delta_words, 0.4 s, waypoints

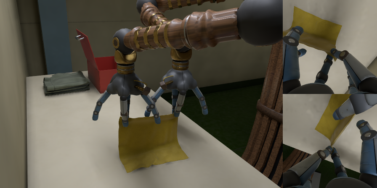R 146 420 840, 1 100 0, -12 0 99, 0, tips 0 -1 179, 116 0 177, 3 13 185, -115 0 177. L -47 419 779, 1 100 0, -8 1 -100, 0, tips 0 17 184, 115 0 177, -1 1 178, -115 0 177. Base. Camera 575, 1 38 93, 100 -2 0

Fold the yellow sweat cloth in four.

R left 7 down 22 away 24 tipaway 0t500522485i500500500m497456471r500500500 L left 8 down 22 away 24 tipaway 0t500466480i500500500m501531477 B500500500
